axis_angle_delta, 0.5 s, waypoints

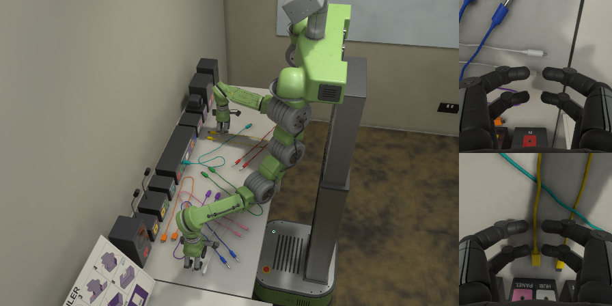R 446 -258 873, 0 0 -100, -11 99 0, 14, tips 18 -15 131, 18 15 130, -18 15 130, -18 -15 131. L 349 525 924, 0 0 -100, -1 100 0, 14, tips 18 15 131, 18 -15 130, -18 -15 131, -18 15 131. Base. Camera -8 1261 2249, 20 -69 -70, -97 -24 -4

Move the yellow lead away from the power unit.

right position: 1.7 0.1 -0.9; rotation: -0.21 -0.43 0.88 0.9; gripper: 1.4; thumb: 0.0 0.0 0.0; index: 0.0 0.0 0.1; middle: 0.0 0.0 0.0; ring: 0.0 0.0 0.0
left position: 0.0 0.0 0.0; gripper: 1.5; thumb: 0.0 0.0 0.0; index: 0.0 -0.1 0.0; middle: 0.0 0.0 0.0; ring: 0.0 0.1 0.0
base: 0.0 0.0 0.0
